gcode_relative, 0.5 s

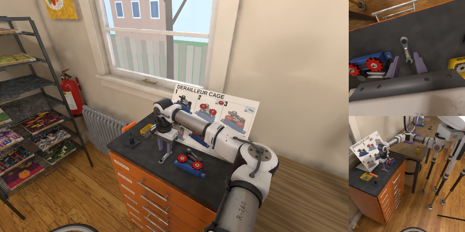R 800 -44 55, 0 1 -100, 65 76 1, 36. Base. Head -8 33. Camera 258 -12 592, 83 -12 -55, -14 -99 0

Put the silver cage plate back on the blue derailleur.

G91 G1 X0.5 Y-0.4 Z-9.9 A0.0 B0.0 C0.0 S24.2
